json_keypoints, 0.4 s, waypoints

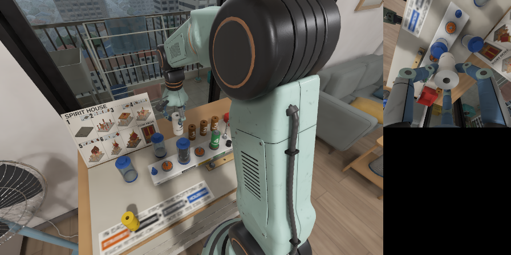R 457 -87 315, 1 0 -100, 99 -15 1, 36, tips 0 -26 146, 22 13 146, -22 13 146. Base. Camera 34 160 749, 56 -43 -71, -61 -79 0
{"arm": {"points": [456.0, -87.0, 435.0, 429.2, -83.3, 314.8, 484.3, -91.5, 315.2], "thumb": [0.0, -26.5, 145.9], "index": [22.3, 12.6, 145.8], "middle": [-22.0, 13.0, 145.6]}, "base": [0.0, 0.0, 0.000]}

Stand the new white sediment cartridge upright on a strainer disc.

{"arm": {"points": [445.5, -6.9, 408.6, 425.0, -4.7, 288.6, 466.2, -7.9, 288.6], "thumb": [0.0, -11.6, 139.6], "index": [4.6, 1.4, 136.8], "middle": [-6.0, 1.0, 137.6]}, "base": [-0.1, -0.1, 0.000]}
